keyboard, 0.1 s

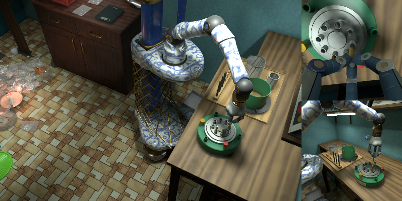R 402 1145 832, 0 100 1, 39 1 -92, 3, tips 0 -9 146, 9 5 146, -9 5 146. Base. Camera 1340, 0 76 65, 100 0 0

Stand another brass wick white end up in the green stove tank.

> f1 s1 x3
